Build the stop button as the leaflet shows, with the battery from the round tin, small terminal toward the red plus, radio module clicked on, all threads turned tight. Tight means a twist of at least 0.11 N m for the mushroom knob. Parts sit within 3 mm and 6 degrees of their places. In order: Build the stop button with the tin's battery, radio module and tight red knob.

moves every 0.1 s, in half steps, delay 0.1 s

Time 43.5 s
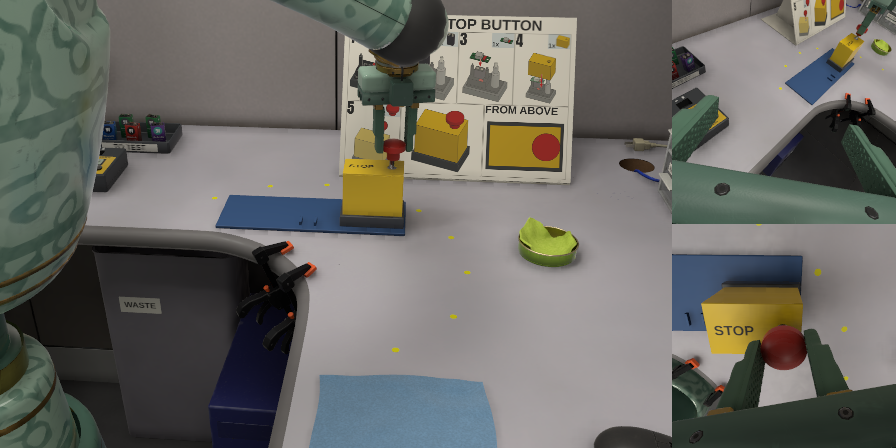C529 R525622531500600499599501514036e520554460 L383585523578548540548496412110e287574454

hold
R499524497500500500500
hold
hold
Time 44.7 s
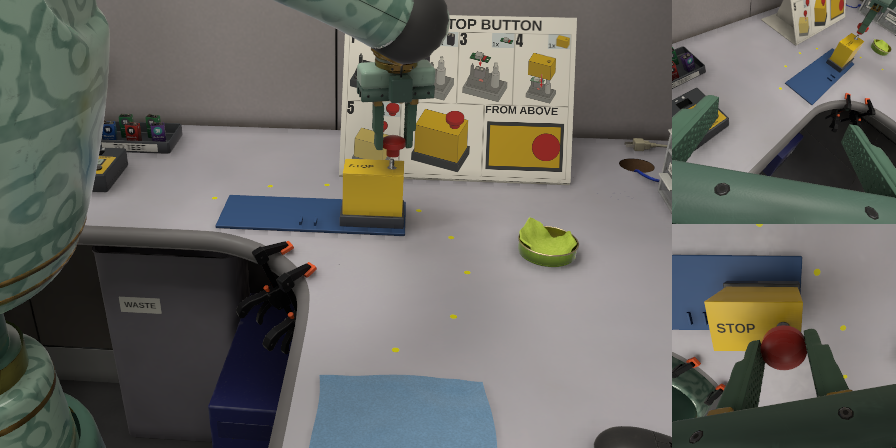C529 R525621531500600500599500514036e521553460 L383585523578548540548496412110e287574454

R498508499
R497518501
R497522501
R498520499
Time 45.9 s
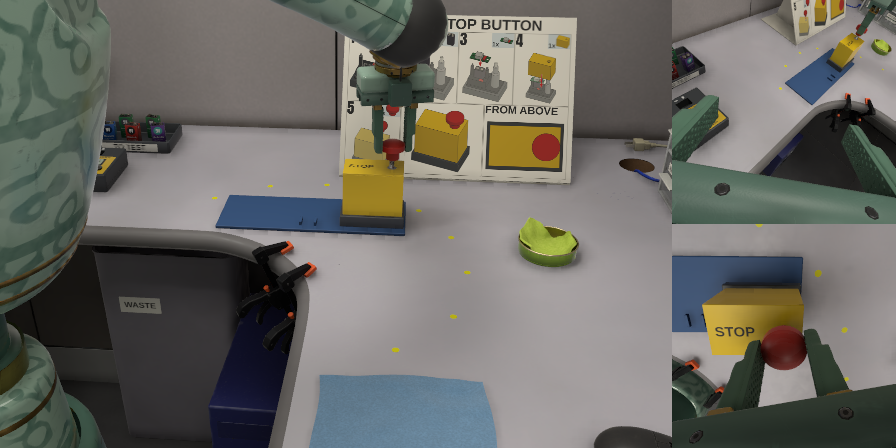C529 R524623531500600500599500514036e520554460 L383585523578548540548496412110e287574454

R500492500
R500498500
hold
R501500498
R499504497
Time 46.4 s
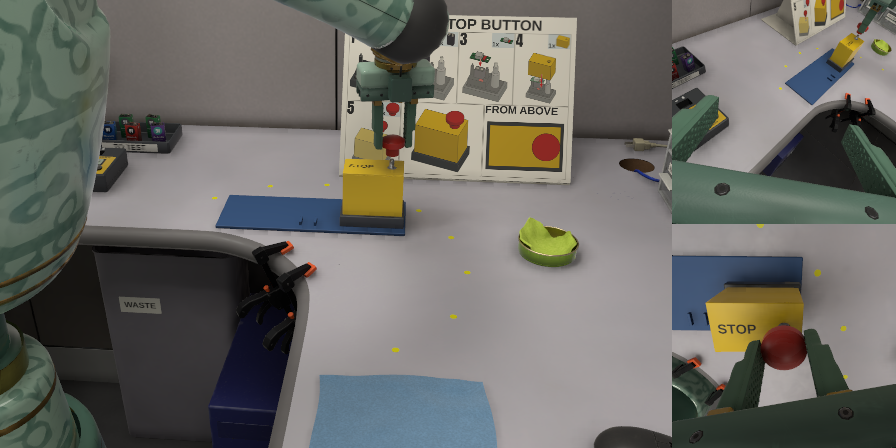C529 R524621531500600500599500514036e521553460 L383585523578548540548496412110e287574454

R500510496
R500514496
R499514497
hold
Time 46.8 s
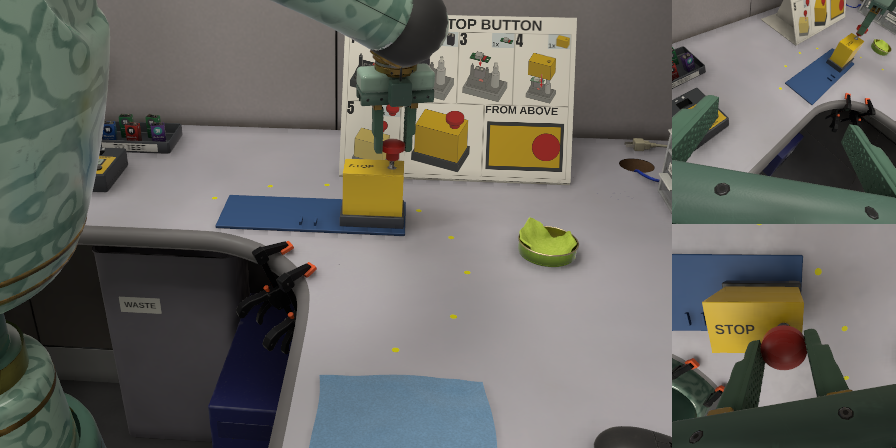C529 R524623530500600500599500514036e520554459 L383585523578548540548496412110e287574454

hold
R500500500
hold
R500500500
R500506500
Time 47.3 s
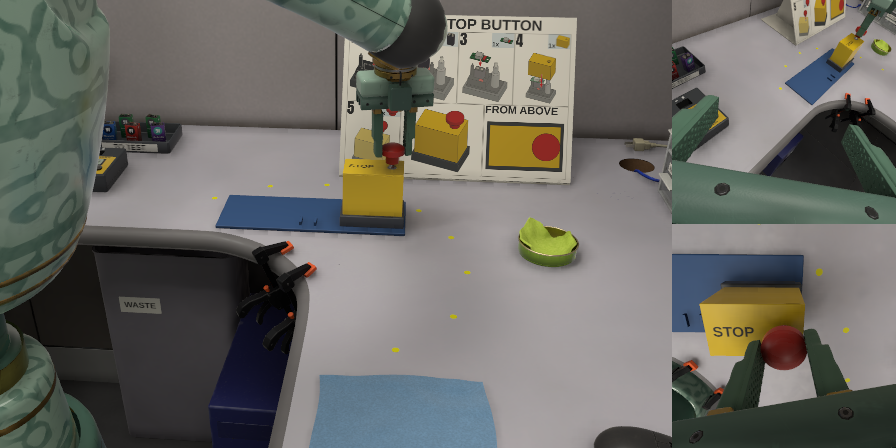C529 R524624530500600500599500514036e520554460 L383585523578548540548496412110e287574454

R500514500
hold
R501504498
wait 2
R501504498500544500500
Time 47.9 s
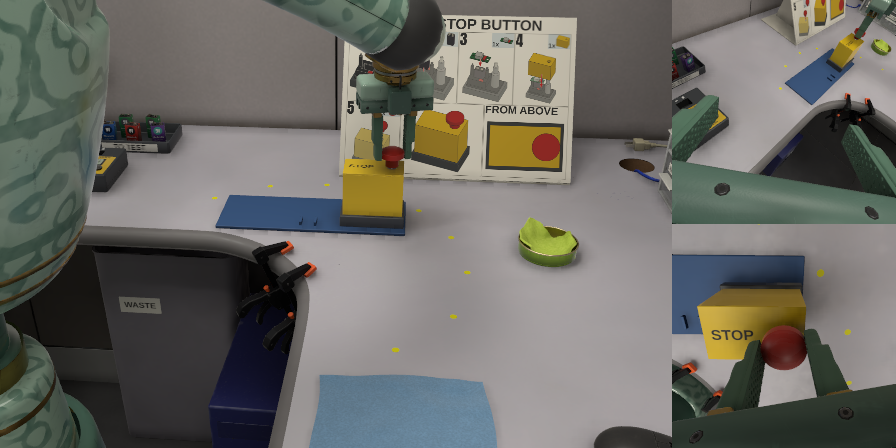C529 R524625530500600500599500514036e519555460 L383585523578548540548496412110e287574454

R501504498500590500500
R501504498500608500500
R501504498498608499500
R501504498498608499500
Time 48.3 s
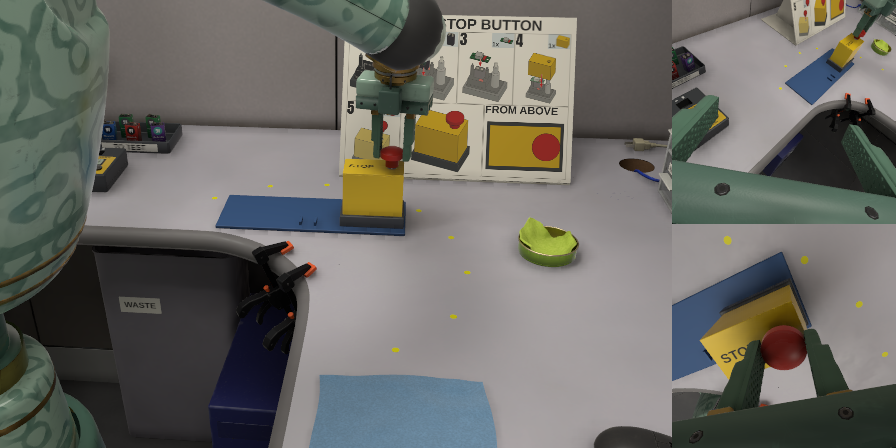C529 R524625530500600500596501472036e519555460 L383585523578548540548496412110e287574454

R501504498501610498500
R501504498498610499500
R501504498498608499500
R501502498498608499500
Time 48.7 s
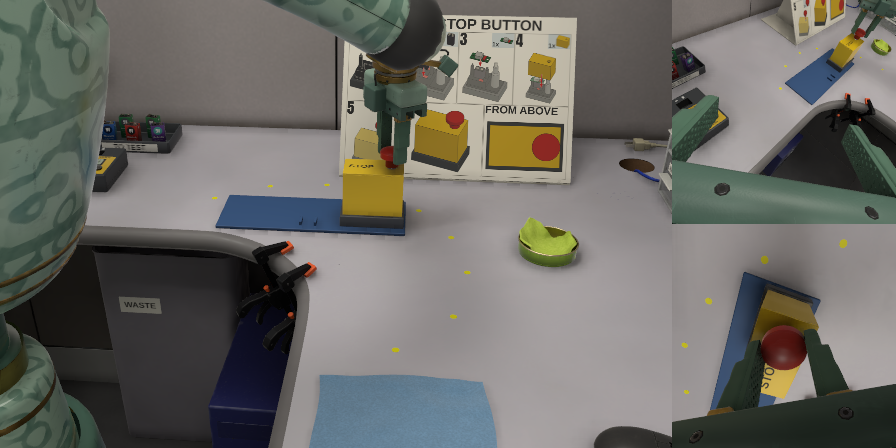C529 R524626530500600500537500407036e519555460 L383585523578548540548496412110e287574454

R501502498498610499500
R501502498498610499500
R501502498498608499500e496508500
R501502498498608499500
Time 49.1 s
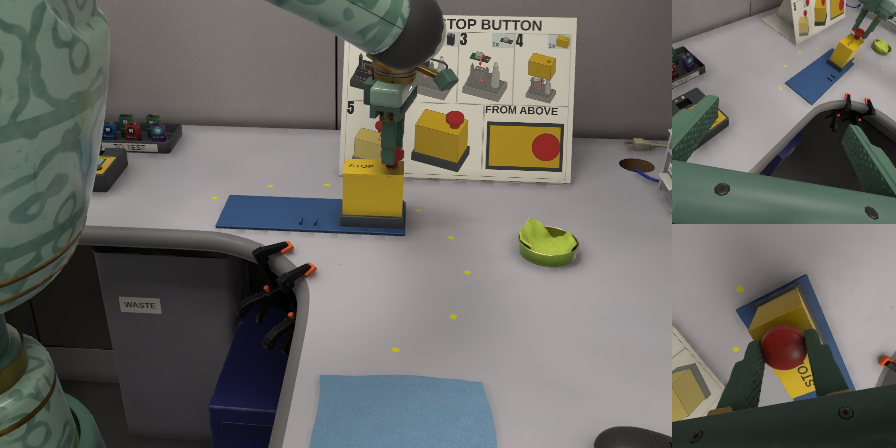C529 R524626531500600501458501409036e520555460 L383585523578548540548496412110e287574454

R501502498498610499500
R501502498500610500500
R501502498500608500500
R501502498499608502500
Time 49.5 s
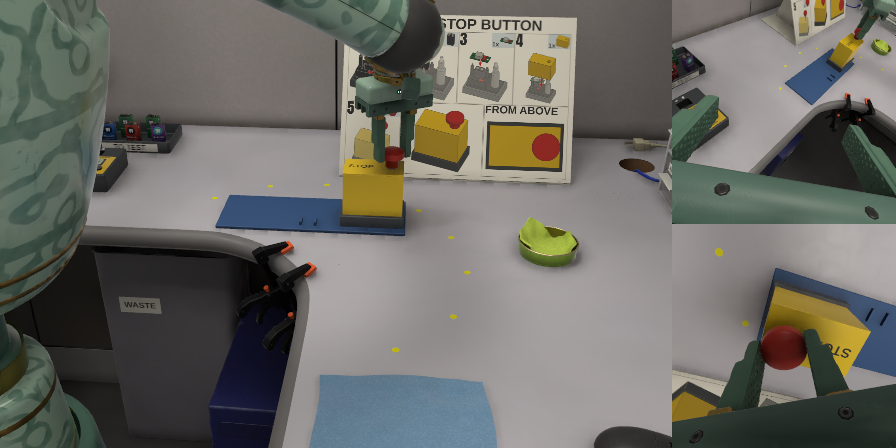C529 R524626531500600501405501468036e519556460 L383585523578548540548496412110e287574454

R501502498499610502500
R501502498500610500500
R499502497500608500500
R499502497500608500500
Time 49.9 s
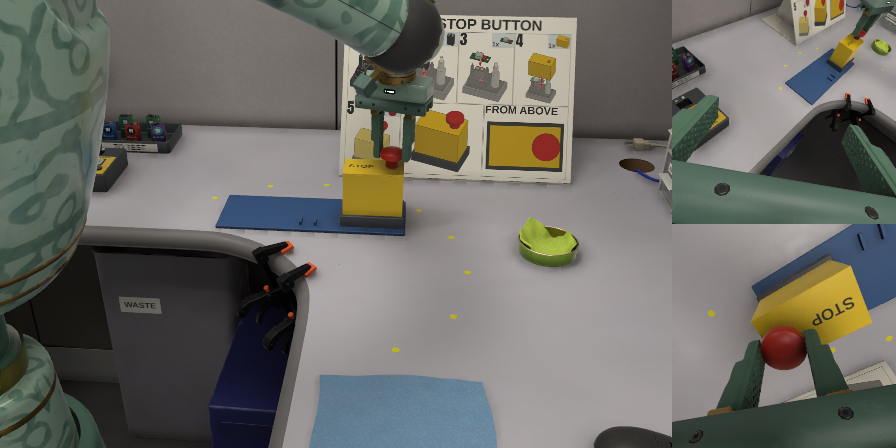C529 R524626531501600500412500547036e519556460 L383585523578548540548496412110e287574454

R501502498500608500500
R501502498500608500500
R501502498500608500500
R501502498500608500500
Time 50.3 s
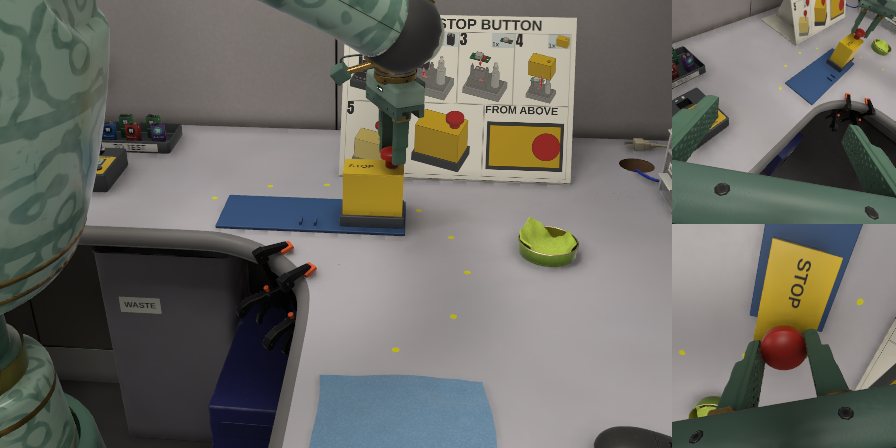C529 R524626531500600500473500596036e519556460 L383585523578548540548496412110e287574454

R499502497500608500500
R499502497500608500500
R501502498500602500500
R501502498500564500500
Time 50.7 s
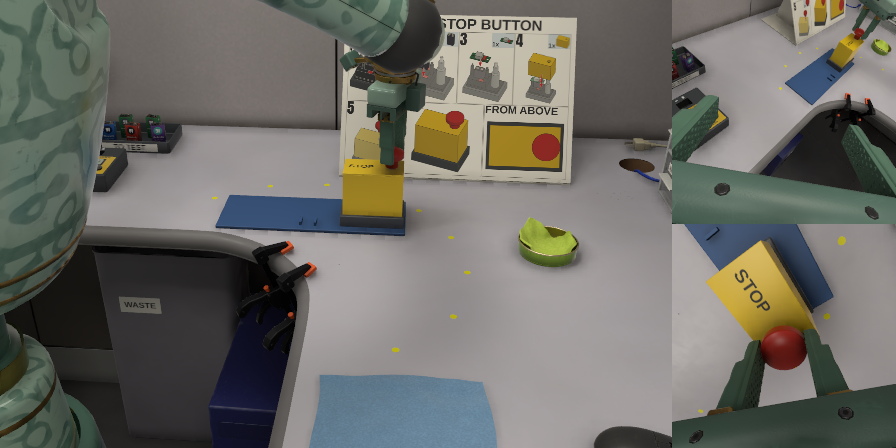C529 R524626530500600500551500586036e519556460 L383585523578548540548496412110e287574454

hold
hold
R501502498500500500500
R501502498500500500511
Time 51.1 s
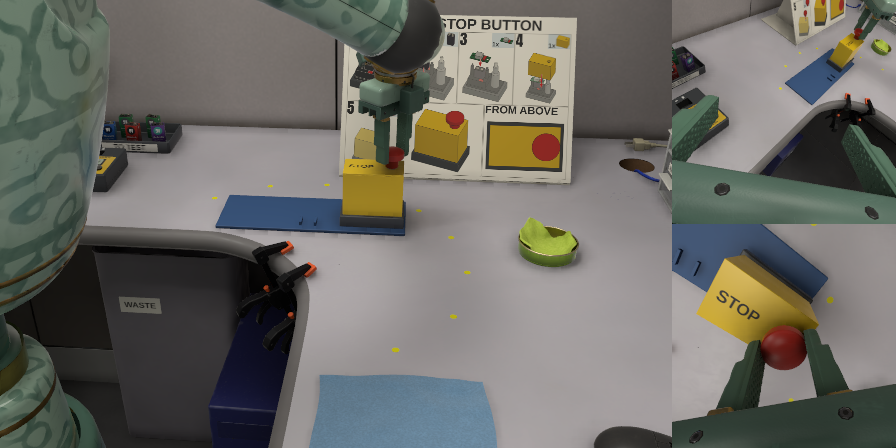C529 R524626530500600500573500569036e519556460 L383585523578548540548496412110e287574454

hold
hold
hold
R498498499500498500500
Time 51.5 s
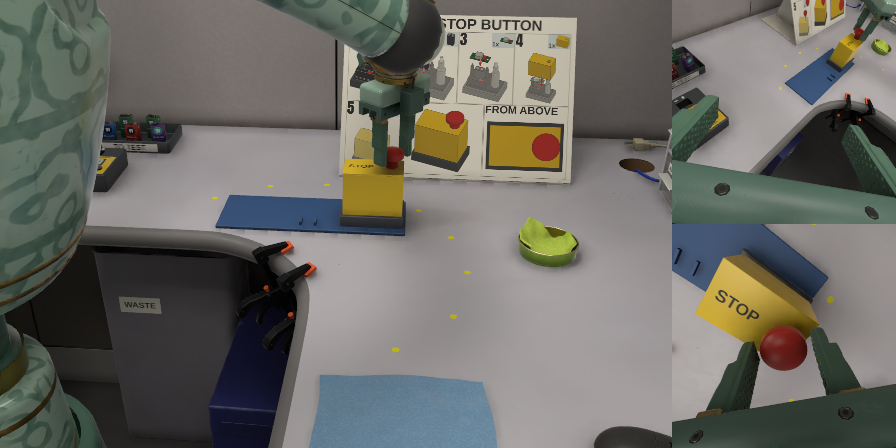C529 R524626530500600500573500568047e519556460 L383585523578548540548496412110e287574454

R500498500500484500500
R501498503500466500500
R499500502500434500500
R500500500500406500500
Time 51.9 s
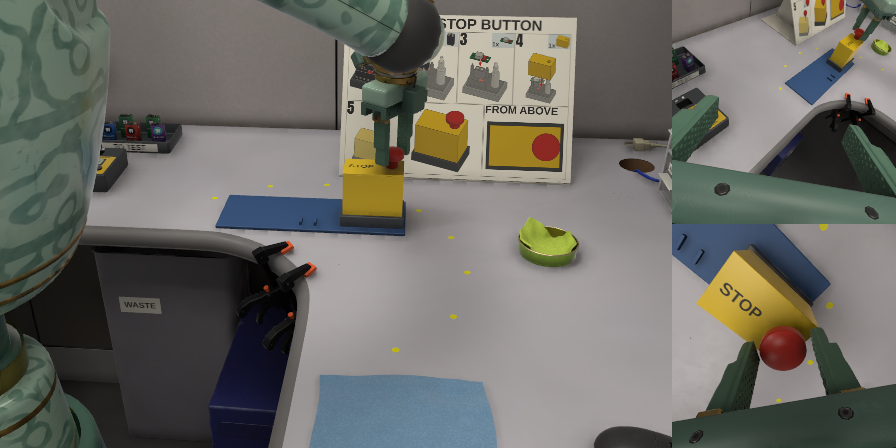C529 R524626531500600500559500581047e519556460 L383585523578548540548496412110e287574454

R500498500500394500500
R500498500500392500500
R500500500500392500500
R501500498500392500500
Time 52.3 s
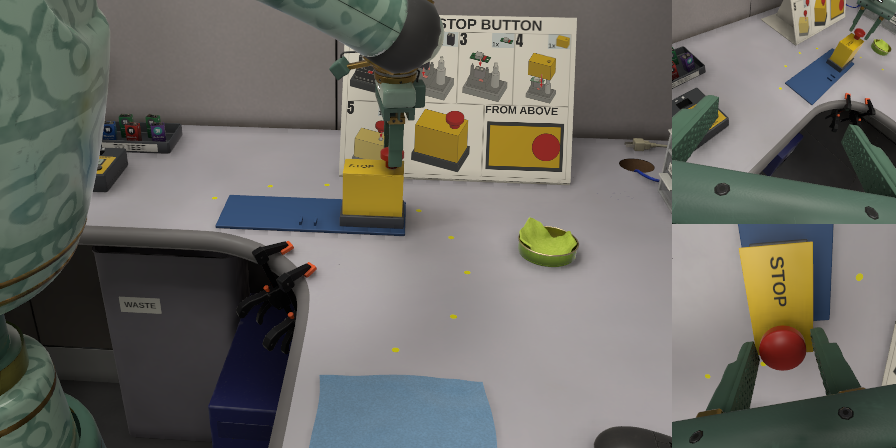C529 R524626531500600500484500599047e519556460 L383585523578548540548496412110e287574454

R499500497499392502500
R498498499499392502500
R500498500500392500500
R500498500500392500500
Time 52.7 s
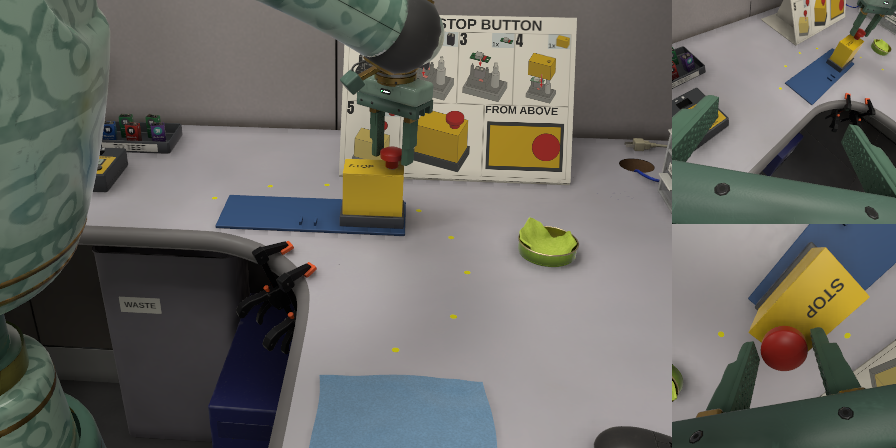C529 R524626531500600500417500556047e519556460 L383585523578548540548496412110e287574454

R500500500500392500500
R500500500500392500500
R501500498500392500500
R501500498500392500500
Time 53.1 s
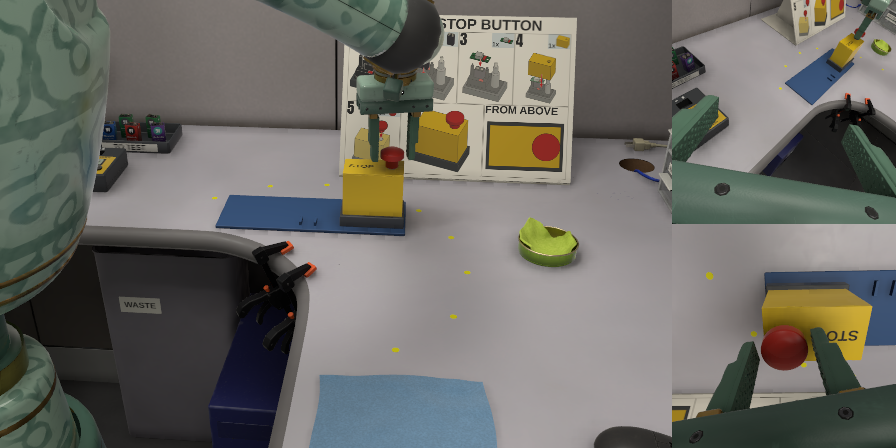C529 R524626531500600500402500478047e519556460 L383585523578548540548496412110e287574454

R500498500500392500500
R500498500500392500500
R498500499500390500500
R500500500500392500500
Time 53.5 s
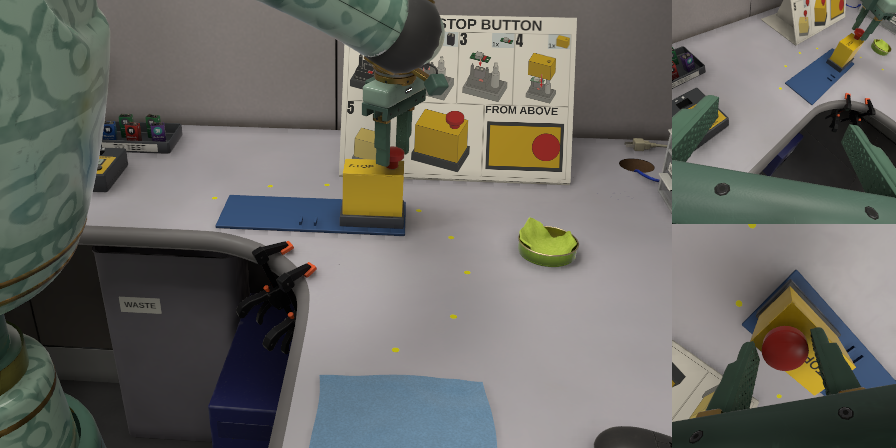C529 R524626531500600500449500414047e519556460 L383585523578548540548496412110e287574454

R500500500500392500500
R500498500500392500500
R499498497500392500500
R501498498500398500500
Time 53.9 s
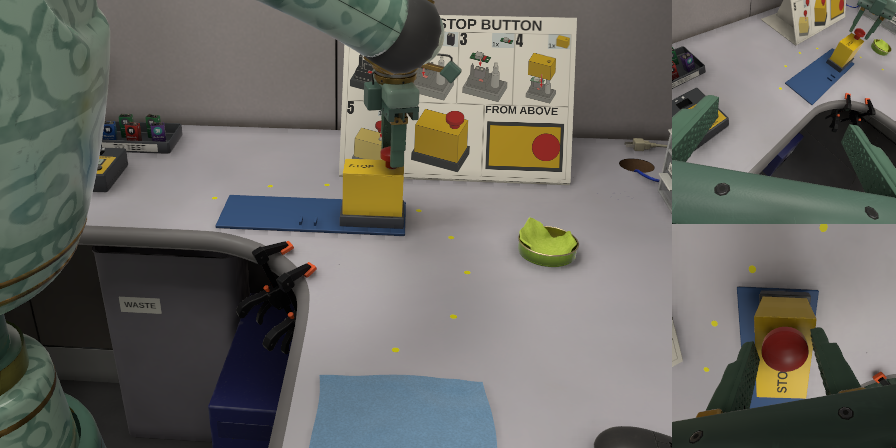C529 R524626531500600500528500404047e519556460 L383585523578548540548496412110e287574454

R500500500500436500500
R500500500
hold
R500500500500500500488
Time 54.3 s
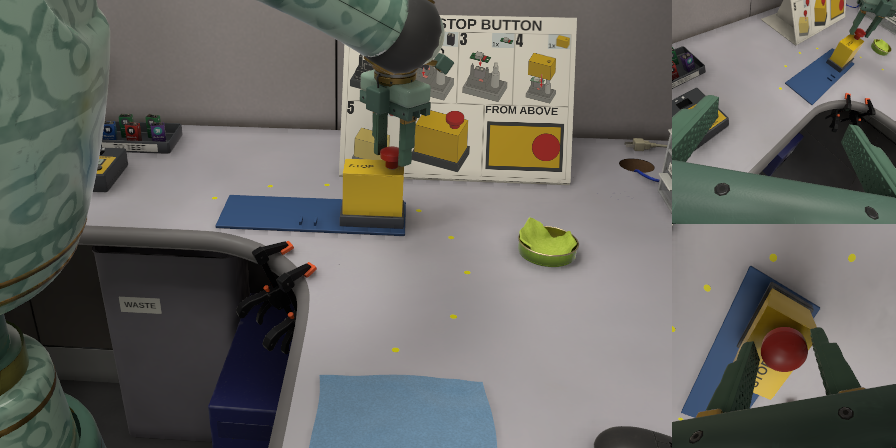C529 R524626531500600500562500422047e519556460 L383585523578548540548496412110e287574454

hold
R500500500500508500500
R500500500500544500500
R500500500500582500500
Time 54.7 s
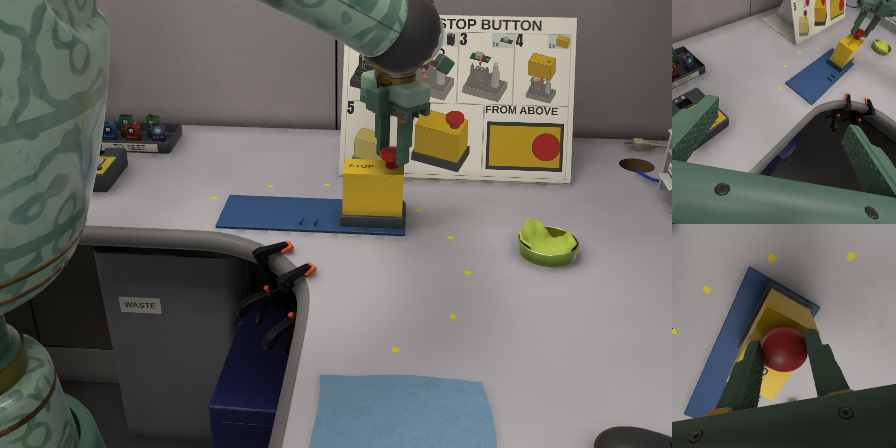C529 R524626531500600500557500418037e519556460 L383585523578548540548496412110e287574454

R500498500500598500500
R500498500500602500500
R500498500500602500500
R500498500500602500500
